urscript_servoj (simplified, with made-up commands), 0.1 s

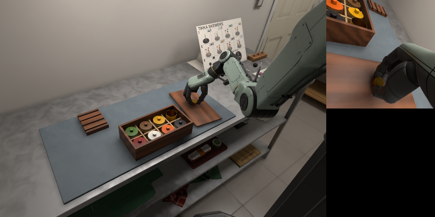R joints 68 17 75 37 -89 -84, 379 -407 47, 0 0 -100, 96 29 0, 19, tips 19 34 149, 31 72 151, 8 73 150, -14 49 79. Torso joints 825. Base. Camera 255 468 704, 24 -73 -64, -94 -35 5
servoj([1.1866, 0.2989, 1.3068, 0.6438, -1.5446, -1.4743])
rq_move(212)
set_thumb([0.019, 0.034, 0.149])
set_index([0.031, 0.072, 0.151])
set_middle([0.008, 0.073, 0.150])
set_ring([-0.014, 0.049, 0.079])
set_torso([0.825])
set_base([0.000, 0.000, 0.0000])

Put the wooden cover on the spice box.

servoj([1.1859, 0.2977, 1.3213, 0.6435, -1.5544, -1.4660])
rq_move(249)
set_thumb([0.021, 0.058, 0.142])
set_index([0.029, 0.058, 0.146])
set_middle([0.007, 0.062, 0.145])
set_ring([-0.014, 0.049, 0.076])
set_base([0.000, 0.000, 0.0003])
